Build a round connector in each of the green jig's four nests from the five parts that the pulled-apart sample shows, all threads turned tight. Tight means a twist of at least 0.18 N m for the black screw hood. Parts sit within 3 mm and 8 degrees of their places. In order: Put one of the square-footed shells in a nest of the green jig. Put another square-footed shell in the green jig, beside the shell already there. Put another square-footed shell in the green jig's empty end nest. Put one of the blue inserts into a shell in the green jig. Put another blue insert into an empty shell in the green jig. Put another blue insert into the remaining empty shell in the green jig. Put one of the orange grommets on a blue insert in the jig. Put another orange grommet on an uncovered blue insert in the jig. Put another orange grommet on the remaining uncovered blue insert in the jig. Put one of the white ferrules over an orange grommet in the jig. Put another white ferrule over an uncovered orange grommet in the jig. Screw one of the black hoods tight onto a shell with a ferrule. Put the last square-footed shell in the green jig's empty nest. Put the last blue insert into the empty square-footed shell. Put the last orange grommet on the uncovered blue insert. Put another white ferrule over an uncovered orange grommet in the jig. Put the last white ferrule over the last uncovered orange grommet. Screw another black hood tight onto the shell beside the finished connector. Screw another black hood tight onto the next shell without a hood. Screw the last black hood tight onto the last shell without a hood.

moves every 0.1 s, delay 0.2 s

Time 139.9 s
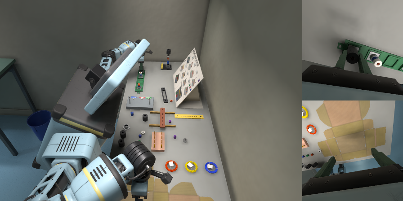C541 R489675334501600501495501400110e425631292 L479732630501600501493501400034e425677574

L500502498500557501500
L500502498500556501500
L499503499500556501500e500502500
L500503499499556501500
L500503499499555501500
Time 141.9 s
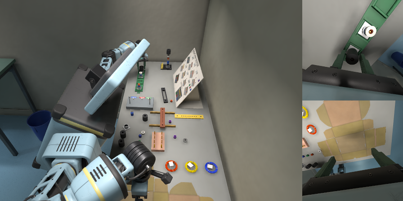C541 R489675334501600501495501400110e425631292 L478733630500600500407500463044e425676574

L500500500500444499500
L500500500500444499500
L500500500500445500500e500502499
L500500500500445500500
L500500500500445500500
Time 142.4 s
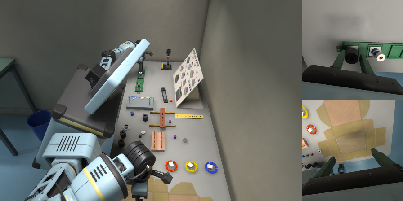C541 R489675334501600501495501400110e425631292 L478733630500600500485500401044e425676574

L500500500500444500500
L501500500500444499500e499502499
L500500500500444499500
L500500500500445500500
L500500500500445500500
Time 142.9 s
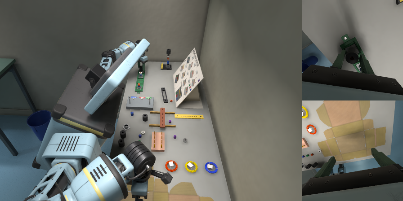C541 R489675334501600501495501400110e425631292 L479733630500600500584500445044e425677574

L500500500500445499500e500503500
L500500500500444499500
L500500500500444500500
L500500500500445500500
L500500500500445500500e500503499
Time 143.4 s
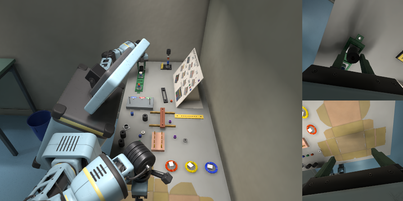C541 R489675334501600501495501400110e425630292 L478733630500600500590500545044e426677574

L500500500500445500500
L500500500500444499500
L500500500500445499500
L499500500500452500500
L500500500500466500488
